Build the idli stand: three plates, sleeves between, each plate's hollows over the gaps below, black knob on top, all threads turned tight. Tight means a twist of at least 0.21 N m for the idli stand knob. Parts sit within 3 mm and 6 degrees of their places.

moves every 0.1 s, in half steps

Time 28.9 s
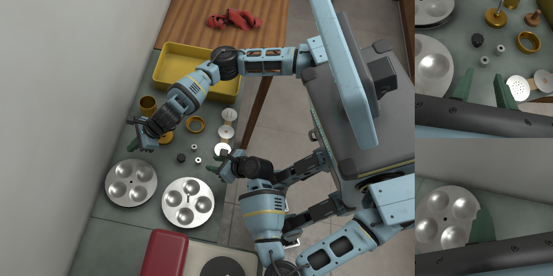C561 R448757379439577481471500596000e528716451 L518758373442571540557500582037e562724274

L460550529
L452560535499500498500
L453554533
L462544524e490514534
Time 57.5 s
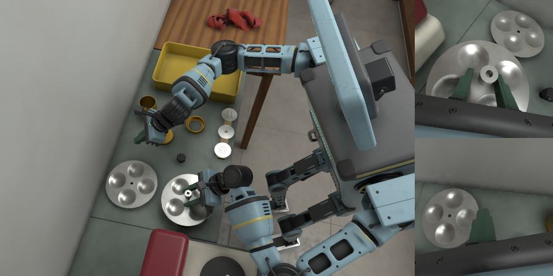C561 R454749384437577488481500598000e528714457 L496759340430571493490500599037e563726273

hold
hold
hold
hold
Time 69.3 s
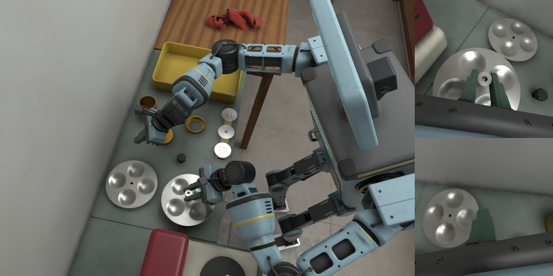C561 R454748384437577488481500598000e528714457 L497752341430571493491500600021e563723272

L503504501501498497500
L504504500501494497500
L502506499499494498500
L502506499500500500500
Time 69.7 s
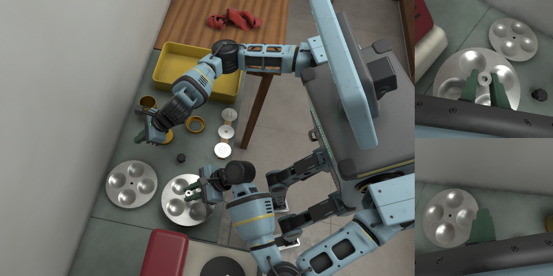C561 R454748384437577488481500598000e528714457 L497752341430571492489500599021e562723273

L500506500502506499500
L499506498501508497500
L499506498499502498500
L497506497499494498500
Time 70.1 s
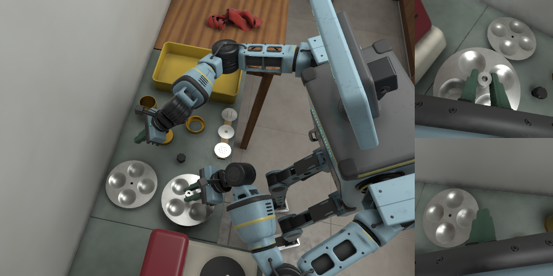C561 R455748384437577488481500598000e528714457 L497752340430571494492500600021e563723272

L497502499500492500500
L500498500
L500502500
L500504500
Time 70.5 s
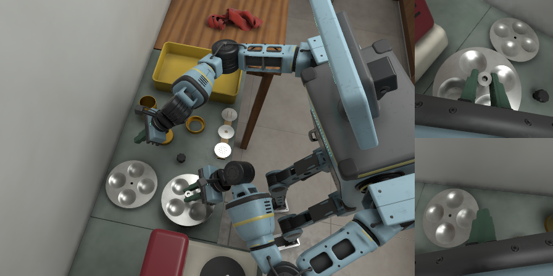C561 R454748384437577488481500598000e528714457 L497753340430571492488500599021e563723273

L500504500
L500504500
L500506500
L500506500
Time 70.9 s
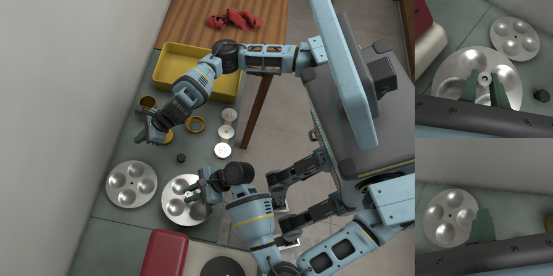C561 R454748384437577488481500598000e528714457 L497754340430571492488500599021e563724273

L500504500
L500504500
L500504500
L500506500
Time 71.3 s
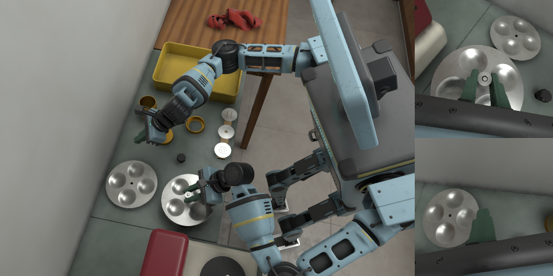C561 R454748384437577488481500598000e528714457 L497755340430571492488500599021e563724273

hold
L500504500
L500504500
L500506500499500498500
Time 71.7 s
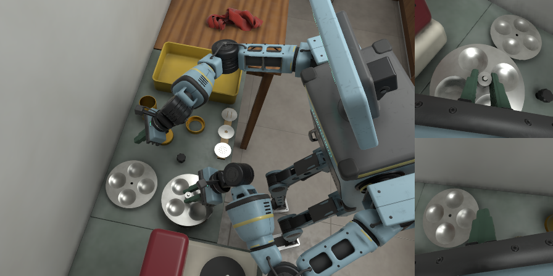C561 R454748384437577488481500598000e528714457 L497756340430571492488500599021e563725273

L500506500
L500504500
L500504500
L500504500
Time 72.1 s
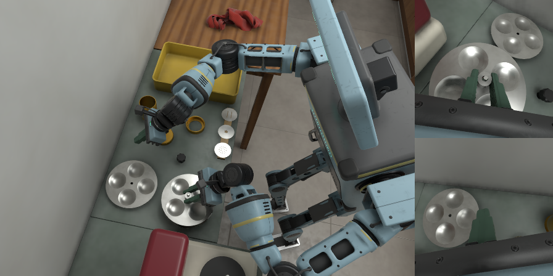C561 R454748384437577488481500598000e528714457 L497757340431572492489500599021e563725273

L500506500
L500506500
L500506500
L500504500
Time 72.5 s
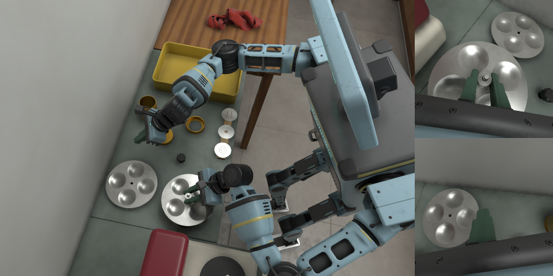C561 R454748384437577488481500598000e528714457 L497758340431572492488500599021e563726273

L500504500
L500504500
L500506500
hold
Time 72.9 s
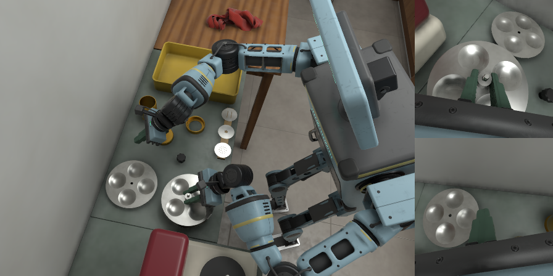C561 R455748384437577488481500598000e528714457 L497758340431571492488500599021e564726273

L500508500
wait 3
L500506500500500500500
hold
L500500500
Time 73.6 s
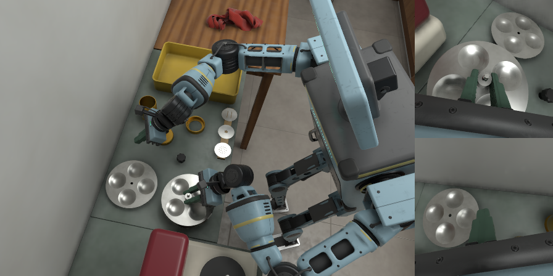C561 R455748384437577488481500598000e528714457 L497758340430571492488500599021e564726273

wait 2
R500500500
hold
L498500501500500500516
hold
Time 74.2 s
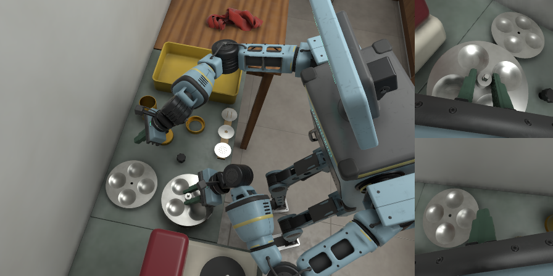C561 R454748384437577488481500598000e528714457 L497758340430571492488500599034e564726273

L500500500
hold
hold
hold
R494506500 L500458500
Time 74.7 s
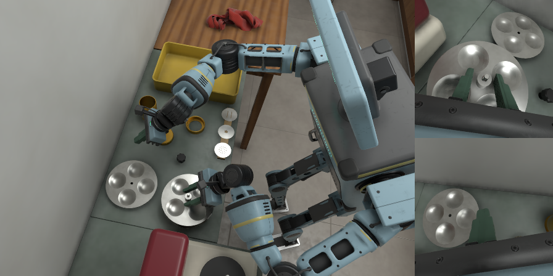C561 R454748384437577488481500598000e528714457 L497758340430571492488500599037e564726273

R488514498 L495420498
R486516497500502500500 L469422493
R487516499 L440450486501498497500
R487516499 L415470479502496495500
